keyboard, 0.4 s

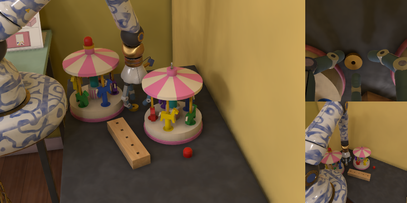R -91 729 1124, -2 100 1, 39 1 -92, 46, tips 0 -31 147, 27 16 147, -27 15 146. Base. Camera 759, -2 55 84, 100 4 0

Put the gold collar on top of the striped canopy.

> a7 f14 s3
